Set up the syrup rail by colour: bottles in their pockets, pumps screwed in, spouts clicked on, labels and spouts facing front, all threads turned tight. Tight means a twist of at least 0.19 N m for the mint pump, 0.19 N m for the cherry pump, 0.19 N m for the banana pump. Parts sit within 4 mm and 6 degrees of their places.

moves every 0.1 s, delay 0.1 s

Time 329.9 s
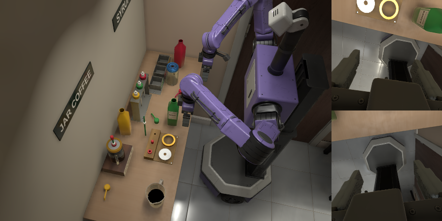C554 R558761499500600500516500599094e615672551 L531753427500600500516500599094e581696359

hold
R500498500 L500498500
R500493500e500493500 L500493500e500493500
R500486500e500486500 L500486500e500486500
R500478500e500479500 L501478500e500478500
R501473500e502476500 L501472500e501475500
R501470500e503475501 L501470500e501474501
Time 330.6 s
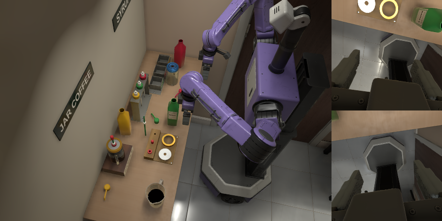C554 R558756499500600500516500599094e615668551 L531749427500600500516500599094e581691359

R500472500e502475500 L500472500e500475501
R500474500e500476500 L500475500e500475500
R500476500e500475500 L499476500e500475500
R500476500e500475500 L500476500e500475500
R500476500e500475500 L500476500e499476500
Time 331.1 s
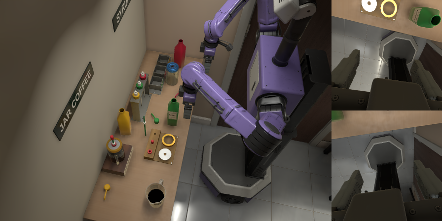C554 R558743499500600500516500599094e616657551 L531736427500600500516500599094e582680360

R500476500e499475500 L500476500e499476500
R500476500e499475500 L500476500e499475500
R500475500e500475500 L500475500e500474500
R500476500e500475500 L500476500e500475500
R500476500e500475500 L500476501e500476500
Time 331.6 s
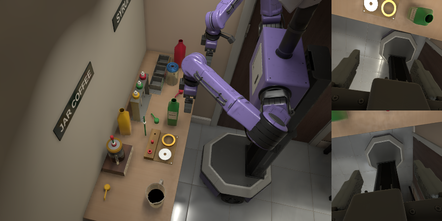C554 R558732499500600500516500599094e616645551 L531725427500600500516500599094e581668359

R500480500e498476500 L500480501e499477500
R500486500e497481500 L500486500e499482499
hold
hold
hold
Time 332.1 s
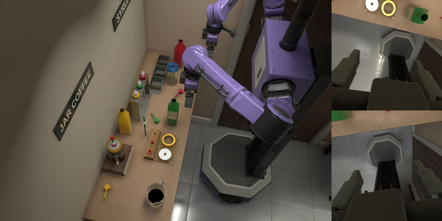C554 R558724499500600500516500599094e615636551 L531717427500600500516500599094e581659359

hold
hold
B500500501
B500500506
B500500514
B500500524
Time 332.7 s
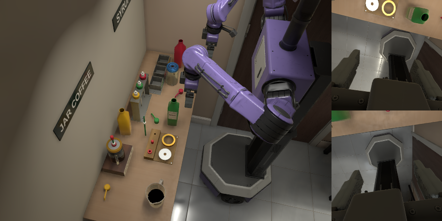C554 R558724499500600500516500599094e615636551 L531717426500600500516500599094e582659359

B500500533
B500500542
L501499499 B500500550
L501499499 B500500557
R500500499 B500500563
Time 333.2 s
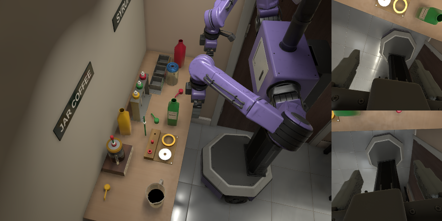C554 R554724488500600500503500600094e604636547 L537717413500600500503500600094e595659352

L501500499 B500500569
B500500574
B500500579
B500500582
B500500584
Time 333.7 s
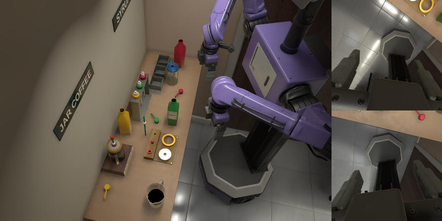C554 R552725465500600500478500598094e585636535 L554717388500600500478500598094e626660344

B500500585
B500500586
B500500585
B500500584
B500500581
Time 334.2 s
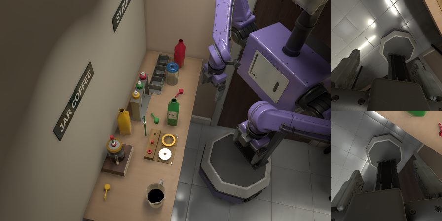C554 R556725438500600500449500586094e566636514 L582717365500600500449500586094e663660345

B500500577
B500500571
B500500566
B500500560
B500500553
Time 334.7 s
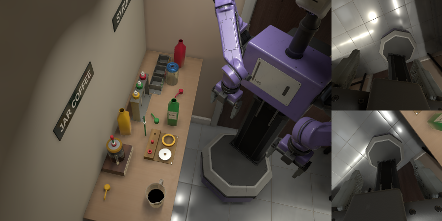C554 R567725416500600500428500569094e556636492 L611717353500600500428500569094e695660356

B500500545
B500500537
L499500501 B500500528
R499500501 B500500519
L498500500 B500500510
